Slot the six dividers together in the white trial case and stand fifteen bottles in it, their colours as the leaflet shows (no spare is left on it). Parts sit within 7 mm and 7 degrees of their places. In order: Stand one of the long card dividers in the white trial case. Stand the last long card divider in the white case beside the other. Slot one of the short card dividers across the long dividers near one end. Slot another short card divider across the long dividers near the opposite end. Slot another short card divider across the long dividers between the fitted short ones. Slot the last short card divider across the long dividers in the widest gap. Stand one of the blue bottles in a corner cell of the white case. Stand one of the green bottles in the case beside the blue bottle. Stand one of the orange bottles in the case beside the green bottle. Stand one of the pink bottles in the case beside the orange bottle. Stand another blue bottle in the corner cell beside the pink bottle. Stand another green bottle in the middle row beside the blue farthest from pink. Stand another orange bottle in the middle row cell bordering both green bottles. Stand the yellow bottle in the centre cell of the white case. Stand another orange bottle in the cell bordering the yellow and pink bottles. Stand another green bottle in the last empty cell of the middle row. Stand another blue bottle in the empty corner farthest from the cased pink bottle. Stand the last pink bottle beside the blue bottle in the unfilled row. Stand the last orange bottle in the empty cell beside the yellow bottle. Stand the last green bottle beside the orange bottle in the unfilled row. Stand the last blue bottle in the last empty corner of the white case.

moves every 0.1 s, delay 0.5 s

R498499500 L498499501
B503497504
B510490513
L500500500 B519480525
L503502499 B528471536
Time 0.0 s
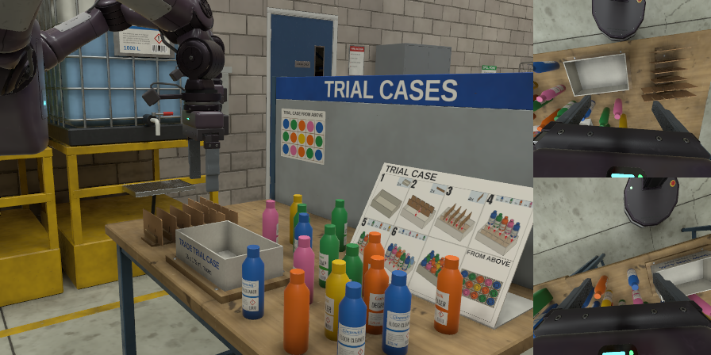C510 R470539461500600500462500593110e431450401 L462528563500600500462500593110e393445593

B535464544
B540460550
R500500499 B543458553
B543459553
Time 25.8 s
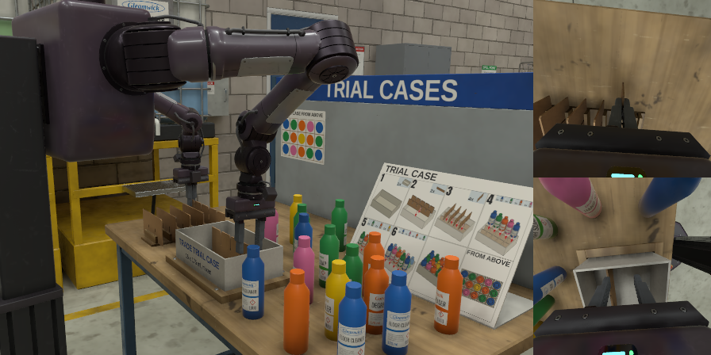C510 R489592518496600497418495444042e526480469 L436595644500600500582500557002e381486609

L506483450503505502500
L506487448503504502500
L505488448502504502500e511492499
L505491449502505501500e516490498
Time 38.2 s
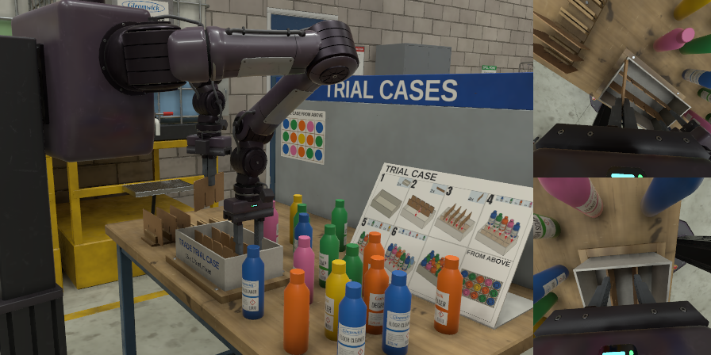C510 R489592518500600501418500443042e526481469 L462562558499600500590501457002e407464600

L499501500
hold
hold
hold
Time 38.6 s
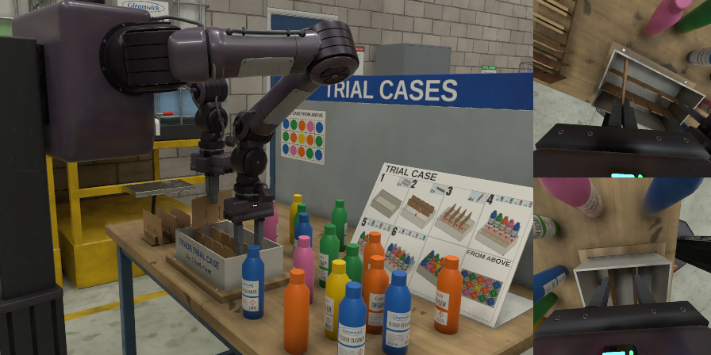C510 R489592518500600500418500443042e526481469 L464573555499600500581501442002e414469597

hold
hold
L499500500
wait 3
L499504500
L499508500
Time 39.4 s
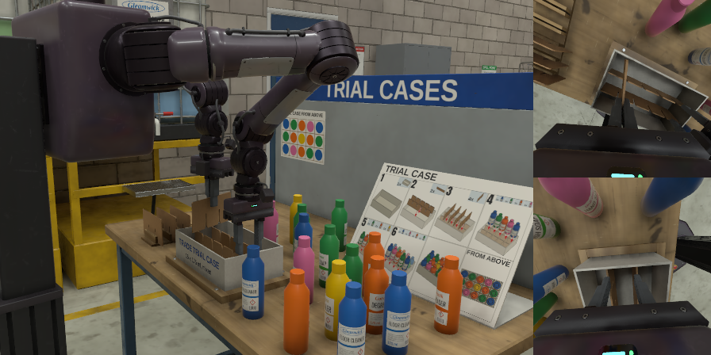C510 R489592518500600500418500443042e526481469 L464574555500600500582500442002e415470597

L499508500499501499500
L499506500499502499500
L499504500500507500500
L500502499501514500500
L500502499500518500500
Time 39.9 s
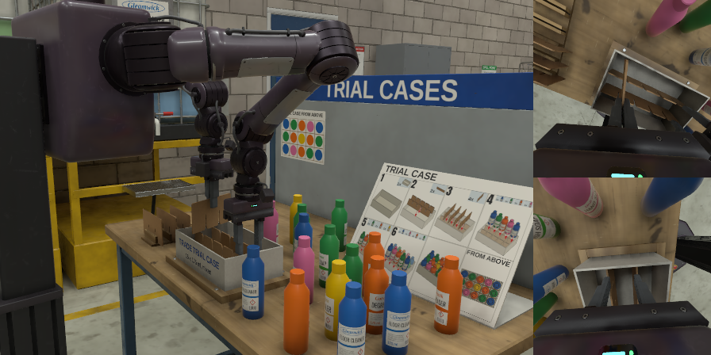C510 R489592518500600500418500443042e526481469 L463576555500600500582501442002e415471597

L500503499500518500500
L500506500500514500500e504497497
L499510500500510500500
L499514499
